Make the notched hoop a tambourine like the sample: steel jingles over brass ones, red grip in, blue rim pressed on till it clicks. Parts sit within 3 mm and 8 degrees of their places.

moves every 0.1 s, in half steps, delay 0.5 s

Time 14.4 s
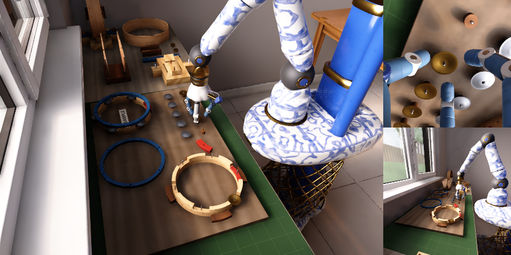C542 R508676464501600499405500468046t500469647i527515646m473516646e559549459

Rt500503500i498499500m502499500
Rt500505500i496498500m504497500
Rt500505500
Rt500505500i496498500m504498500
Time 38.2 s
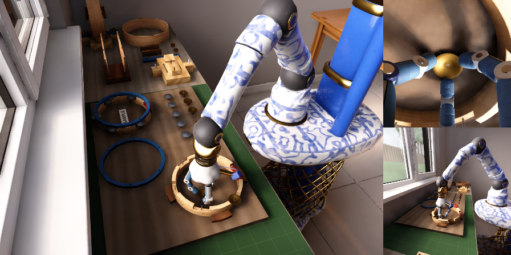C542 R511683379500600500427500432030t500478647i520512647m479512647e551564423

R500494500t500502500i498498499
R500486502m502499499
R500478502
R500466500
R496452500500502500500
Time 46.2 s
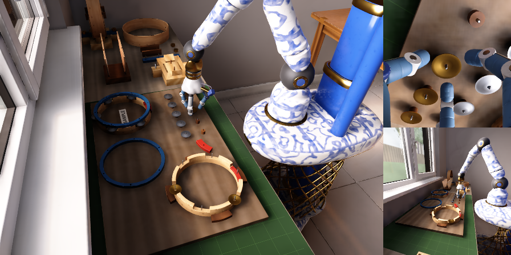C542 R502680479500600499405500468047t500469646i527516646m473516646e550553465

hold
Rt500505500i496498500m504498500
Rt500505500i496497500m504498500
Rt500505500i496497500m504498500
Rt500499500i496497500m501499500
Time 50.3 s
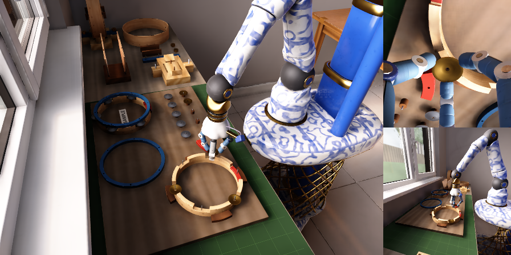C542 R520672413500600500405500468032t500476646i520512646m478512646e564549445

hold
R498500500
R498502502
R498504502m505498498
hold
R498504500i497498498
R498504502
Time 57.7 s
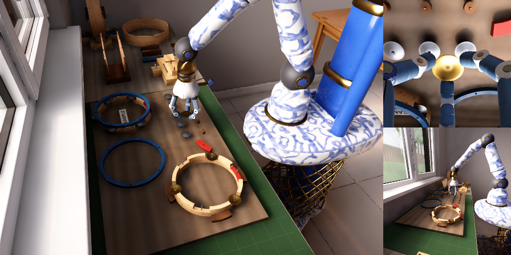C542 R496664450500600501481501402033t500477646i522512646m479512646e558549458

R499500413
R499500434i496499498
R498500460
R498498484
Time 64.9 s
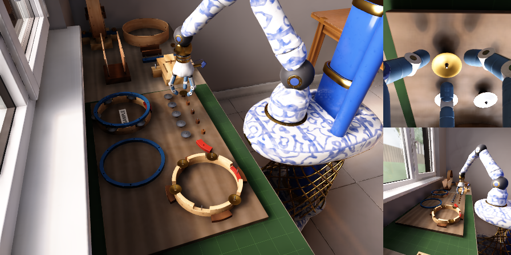C542 R492680510500600500482500402046t500469646i527515646m473515647e544560483

Rt500505500i496498500m505497500
Rt500506500i495497500m505497500
Rt500506500i495497500m505497500
Rt500503500i495497500m501499500
Rt500503498i496498498m504497498
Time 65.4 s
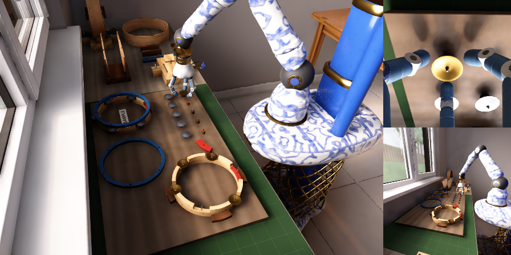C542 R492680510500600500482500402045t500470647i526515646m474515647e544560483

Rt500504497i495497497m506497497
R500492500t500504498
R500474500m505497498
R503454492
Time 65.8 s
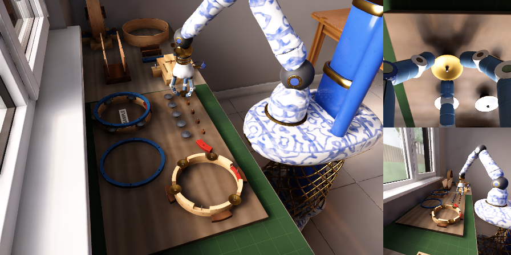C542 R492680510500600500482500402033t500476647i522512647m479512647e544560483

R503436476
R505436450
R510452421
R512472403
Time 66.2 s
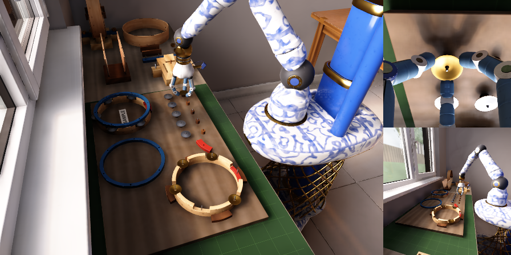C542 R492680510500600500482500402032t500476646i521512647m479512647e544560483

R513486395
R513494393
R514498391
R513500393
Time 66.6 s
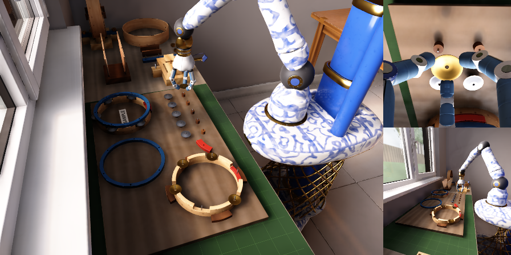C542 R492668505499600500482500402032t500476647i521512647m479512647e551554478

R512500391
R512500391
R513500393
R513500393
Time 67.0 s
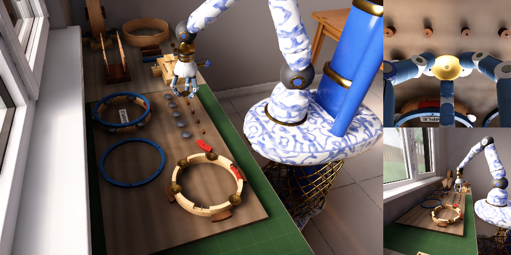C542 R495664482499600501482501402032t500476647i521512647m479512647e557550469

R513500393
R513500393
R514500391
R511500393
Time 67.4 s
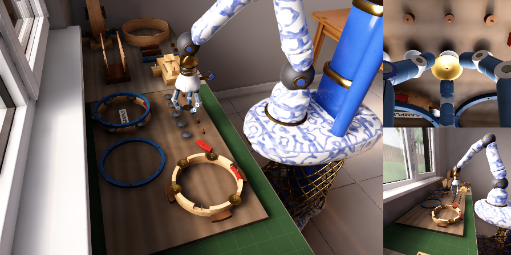C542 R498664459499600501482501402032t500476647i521512647m479512647e560549462

R511500393
R513500393
R513498393
R513498393498500500500
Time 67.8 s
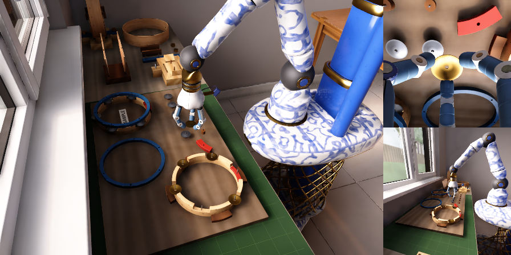C542 R500664436500600501482501402032t500476647i521512647m479512647e560549455

R513500393
R513500393
R513500393
R513500395498500500500
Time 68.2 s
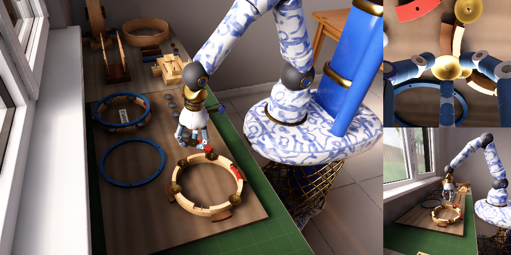C542 R503664412500600501482501402032t500476647i521512647m479512647e557551447

R511500401
R509500416
R509500437i497497498
R506500458
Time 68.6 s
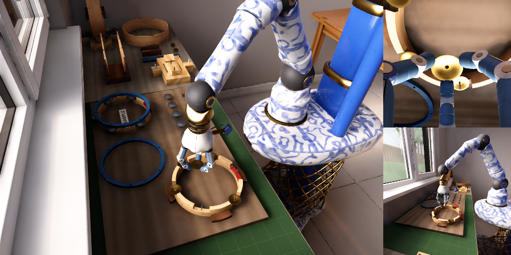C542 R506664389500600501482501402032t500476647i521512647m479512647e553556437

hold
R498498498
hold
hold
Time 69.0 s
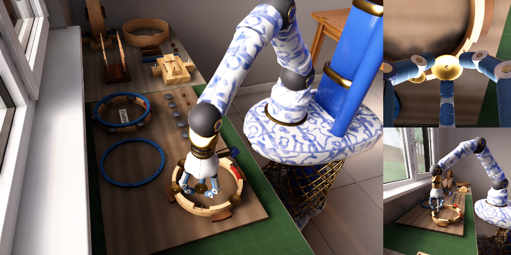C542 R508664368500600501482501402032t500476647i521512647m479512647e550563425

R502516502
R504530504
R504532502
R502526502
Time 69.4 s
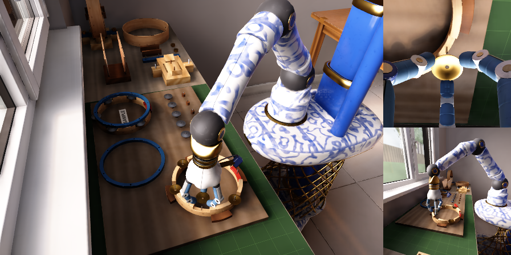C542 R509664362500600500482500402032t500476647i522512646m479512647e550565422

R500520500
R498514500
hold
hold
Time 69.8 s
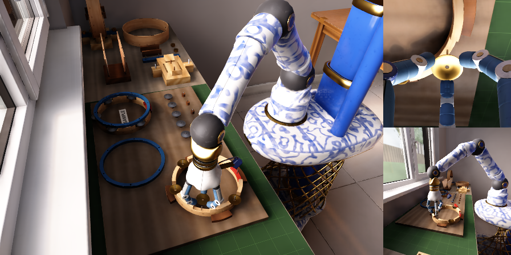C542 R509667363500600500482500402032t500476647i522512646m479512647e549566422

hold
hold
hold
hold
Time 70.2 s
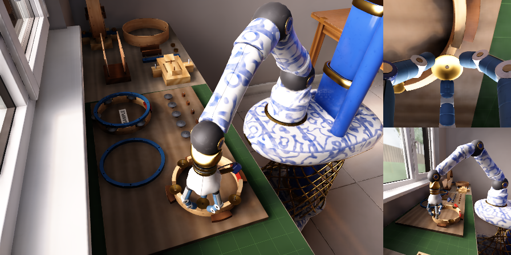C542 R509672363500600500482500402032t500476647i522512646m479512647e548568420

Ri496498499
hold
R500500500
R500502500
R500504500
R500504500
R498504500
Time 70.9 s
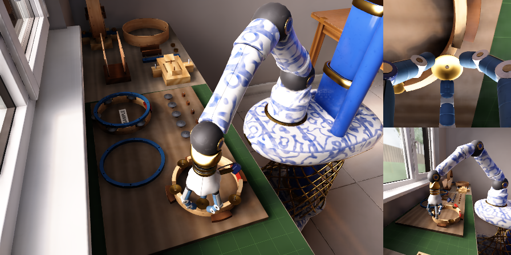C542 R509672363500600500482500402032t500476647i522512646m479512647e548568420

hold
R498504500
R500508500
R500512500
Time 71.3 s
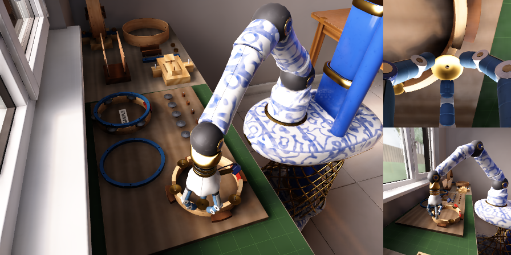C542 R509673363500600500482500402032t500476647i522512646m479512647e548568420

R502516500
R502518500
R500516500
R500510500
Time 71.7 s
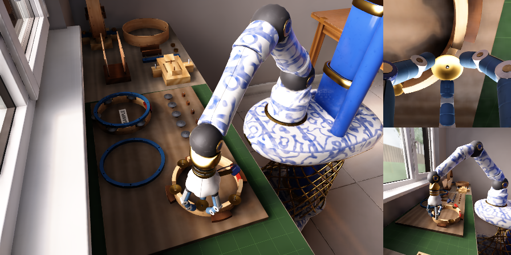C542 R509674362500600500482500402032t500476647i522512646m479512647e548568420

hold
hold
hold
R500498500t500502499i497499499m502498499
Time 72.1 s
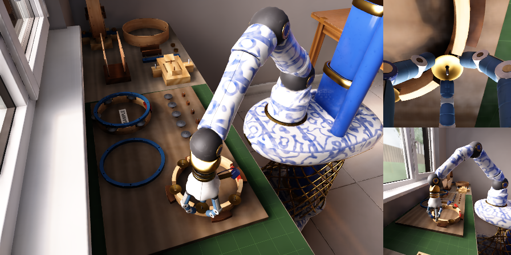C542 R509677362500600500482500402032t500476647i522512646m479512647e547570419

R500496500t500501500i499500500m501500500
R500496500t500499500i501500500m499500500
R500492500t500498500i502501500m499501500
R500476500t500498500i502501500m498501500
R499460506t500497500i503501500m497501500
R495454530500502500500t500495500i504502500m495503500
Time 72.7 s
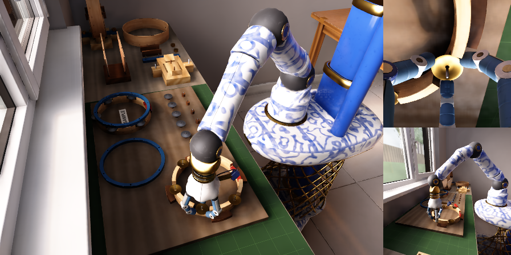C542 R509678362500600500482500402033t500475647i522512646m479512647e547570419

R490454557500504500500i503502500
R485470583500506500500
R484490597500510498500
R483500605502510498500
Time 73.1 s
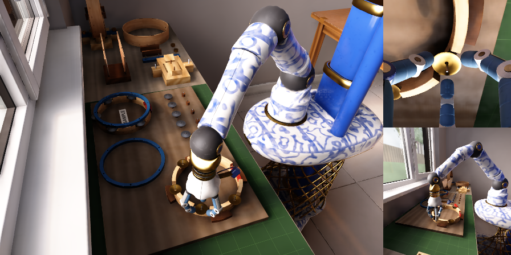C542 R509674362500600500482500402037t500473647i524513647m477513647e547569419

R483500607502510500500
R485500605500510500500
R483500605500510498500
R483500607502510498500
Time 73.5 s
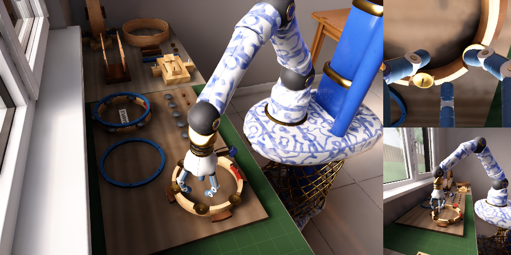C542 R507667376500600500478499402046t500469647i527515647m473516647e550562428

R483500607502510500500
R483500607502510500500
R483502605502510500500
R483512603502510500500
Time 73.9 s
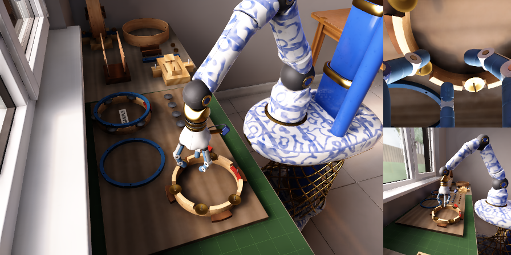C542 R503667399500600499471499404046t500469647i527515647m473516647e553555440

R484524597502510500500
R486542579500510500500
R490554559500508500500
R495552532
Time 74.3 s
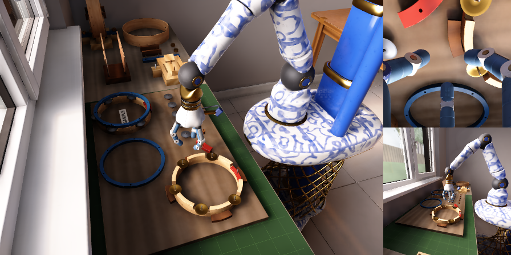C542 R499667422500600500464500407046t500469647i527515647m473516647e555552449

R499540512
R500522502
R500508500
hold
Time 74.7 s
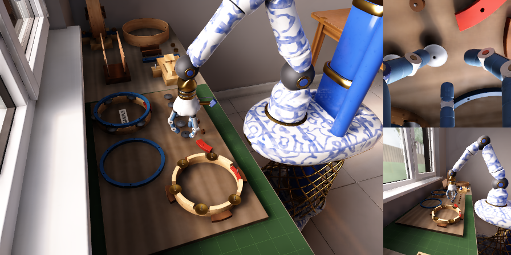C542 R497674441500600499457499410046t500469647i527515647m473516647e552552455

hold
Rt500503500i497499500m503498500
Rt500506500i495498500m505497500
Rm505497500
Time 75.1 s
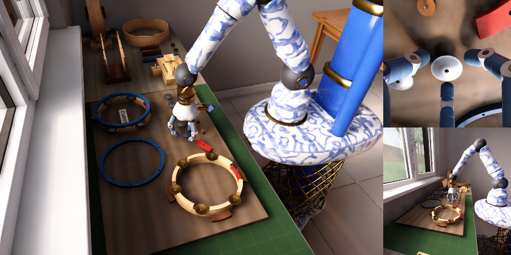C542 R496681444500600500456500410046t500469647i527515647m473516647e546556456

Rt500506500i496497500m505497500
Rt500506500i496497500m505497500
Rt500501500i496497500m503498500
Rt500502499i499499500m503498499
Rt500505498i495497498m506496497
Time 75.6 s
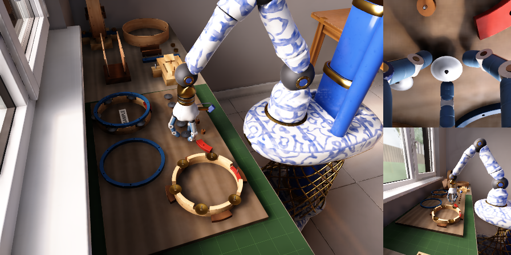C542 R496681444500600500456500410039t500473647i524514647m476514647e546556456

R500496500t500506498
R500484500
R500468498m505497498
R503448492500498500500
R504434478500494500500
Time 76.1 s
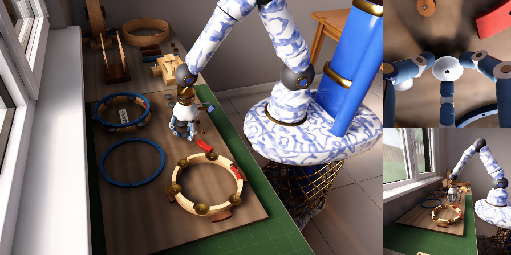C542 R496681444500600500456500410033t500475647i521512647m478512648e546556456

R509440451500492500500
R512456423500492498500
R514472405500492498500
R517486399500492500500
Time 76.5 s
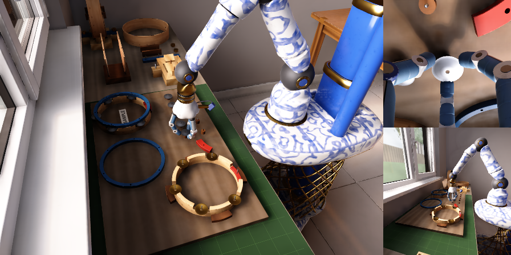C542 R496678444500600500456500410032t500476647i521512647m479512647e549554456

R519494397500492500500
R517498399500492500500e493510457
R515500399498490500500
R517500399498490500500
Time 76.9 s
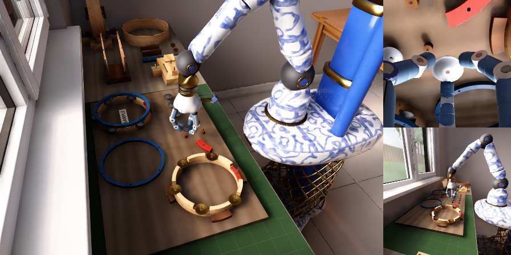C542 R498666434500600500461500408032t500476647i521512647m479512647e556551454

R517500399498492500500
R517500397498492500500
R517500397500492500500
R517500401500492500500
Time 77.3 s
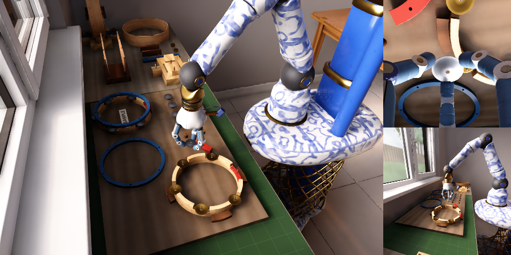C542 R501664412500600501466501406032t500476647i521512647m479512647e556552446

R516500405498492500500
R515500415498492500500
R513500431498494500500
R509500451498496502500
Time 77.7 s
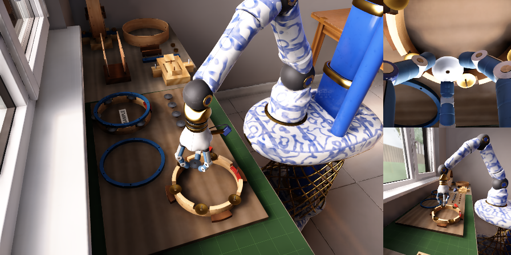C542 R505664390500600500473500404032t500476647i521512647m479512647e553556437

R503500476
R501498494500498500500
R500498500
R500500500498500500500
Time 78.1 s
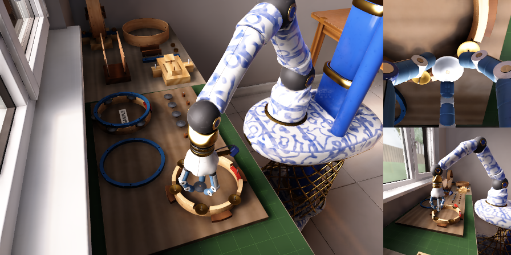C542 R508664369500600501479501402032t500476647i521512647m479512647e551562426

hold
hold
R502516502m504496498
R504534502
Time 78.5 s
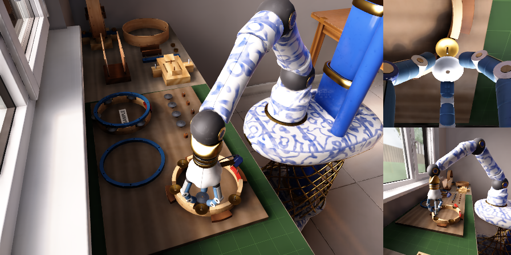C542 R509664363500600501481500402032t500476647i521512647m479512647e550565422

R504538502
R502532502
R500522500
R498514500
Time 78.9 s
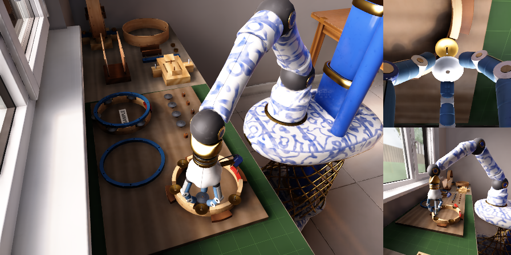C542 R509664362500600500481500402032t500476647i521512647m479512647e550565423

R500508500
hold
hold
hold
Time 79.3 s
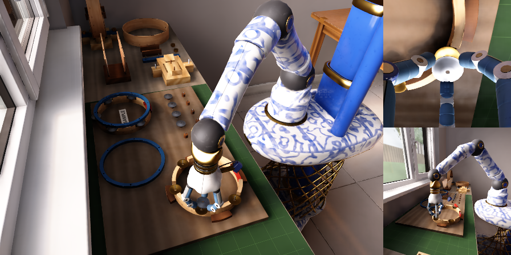C542 R510671363500600500481500402032t500476647i521512647m479512647e549567421

hold
hold
hold
hold
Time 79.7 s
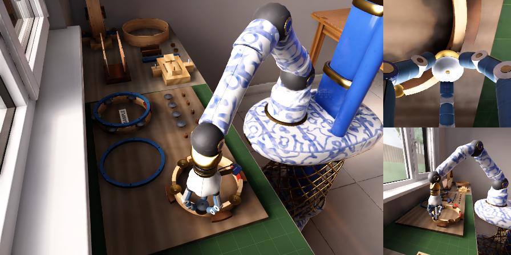C542 R510673363500600500481500402032t500476647i521512647m479512647e548568420

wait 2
R498502502
R498504500
R498504500
R498502500
R498504500
R500506500
R500510500
R500514500
R500518500
